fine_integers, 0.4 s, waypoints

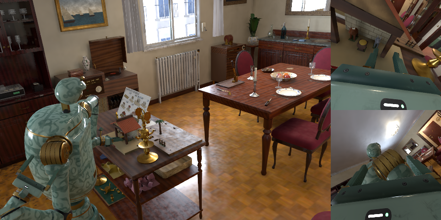R 47 -317 1196, 47 72 51, 84 -19 -51, 110. L 217 542 840, 84 49 -23, 53 -82 20, 42. Base. Camera 550 -1324 1814, 1 92 -38, 100 -4 -7
4726,-31716,119565,-11123,-1981,-13752,11000,21741,54192,84045,-21636,-8279,-18187,4156,0,0,0

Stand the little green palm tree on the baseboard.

4745,-31715,119563,-11111,-1983,-13757,11000,30430,49725,83571,-21631,-8364,-18290,4156,2,-5,3
